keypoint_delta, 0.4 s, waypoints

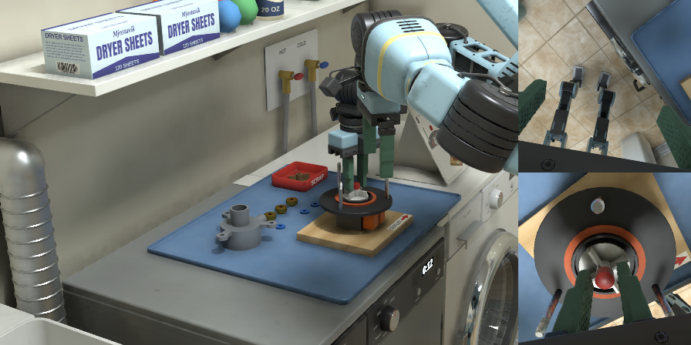R 174 673 1706, 0 100 0, 81 0 59, 25. L 174 488 1344, 0 100 0, -10 0 100, 110. Base. Camera 794, -2 35 94, 100 5 0

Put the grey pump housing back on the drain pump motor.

R500496500495500496505500504 L500500500 B500500500
